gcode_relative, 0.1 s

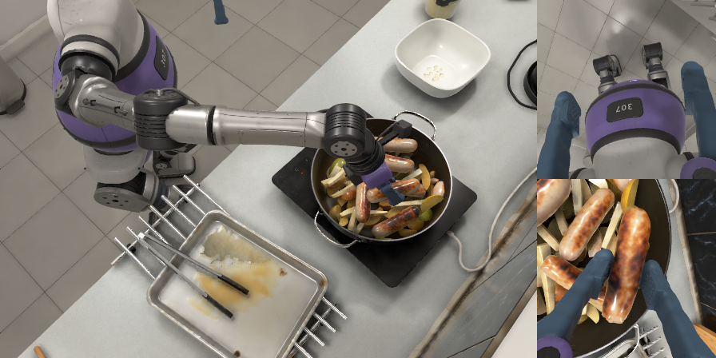R 690 -540 187, 47 -12 -87, 20 -95 24, 28. L 371 -62 254, 0 0 -100, 0 -100 0, 100. Camera 489 -937 1030, -4 46 -89, 100 -5 -7

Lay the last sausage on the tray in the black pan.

T1 G91 G1 X4.9 Y1.1 Z-4.3 A-0.2 B0.1 C0.0 S21.4
